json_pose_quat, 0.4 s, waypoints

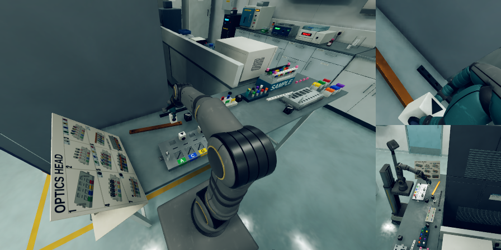R 486 -31 153, 1 0 -100, 100 0 1, 11, tips 13 23 104, 13 55 105, 6 38 53. Base. Camera 11 122 583, 62 -31 -72, -45 -89 0
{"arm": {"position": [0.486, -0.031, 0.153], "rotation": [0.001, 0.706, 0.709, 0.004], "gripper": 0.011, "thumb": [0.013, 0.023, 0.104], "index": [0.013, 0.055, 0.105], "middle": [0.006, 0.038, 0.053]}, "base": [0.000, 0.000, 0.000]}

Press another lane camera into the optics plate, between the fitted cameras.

{"arm": {"position": [0.417, -0.101, 0.107], "rotation": [0.003, 0.706, 0.709, 0.000], "gripper": 0.000, "thumb": [0.017, 0.053, 0.091], "index": [0.019, 0.026, 0.090], "middle": [0.006, 0.037, 0.054]}}
